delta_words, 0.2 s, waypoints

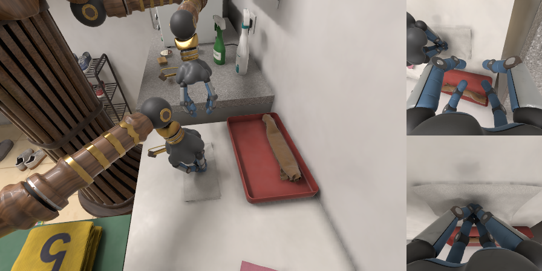R -40 576 378, 34 94 3, 60 -24 76, 0, tips 0 -8 181, 7 3 182, -2 12 184, -10 1 184. L -32 460 564, 14 94 -31, -75 31 59, 59, tips 0 40 178, 40 0 179, 0 -39 179, -39 0 179. Base. Camera 1419, -4 74 68, 100 5 0

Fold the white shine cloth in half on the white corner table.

R right 1 down 3 tipaway 0 close 1t500525483i462498475m502456473r541500473 L right 1 down 1 tipaway 0 open 1t500500500i500500499m500500500r500500500 B500500500
